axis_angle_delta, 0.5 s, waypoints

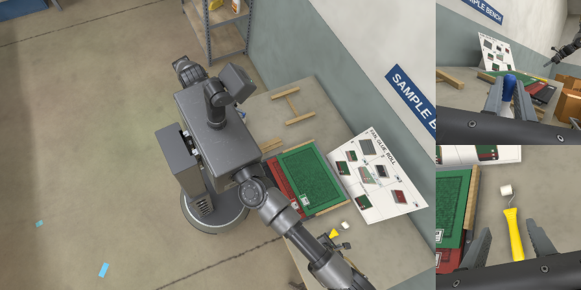R 359 -562 899, 64 7 -76, 12 -99 2, 54. L 310 223 880, 49 -85 21, -87 -50 0, 17. Base. Camera -105 -370 2161, 15 35 -92, 90 -44 -3

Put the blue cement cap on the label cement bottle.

right position: 0.1 0.0 0.0
left position: 0.0 0.1 0.2; rotation: 0.72 0.63 0.29 1.6; gripper: 0.0
base: 0.0 0.0 0.0
